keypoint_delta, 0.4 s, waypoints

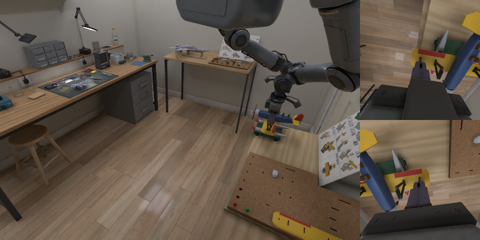R 465 562 852, 0 100 0, -48 0 -88, 4. L 583 562 1061, 0 100 0, -49 0 -87, 4. Base. Camera 1534, 1 55 84, 100 -1 0

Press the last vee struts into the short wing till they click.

R500503500510500519489500481 L500503500489500480510501519 B500500500
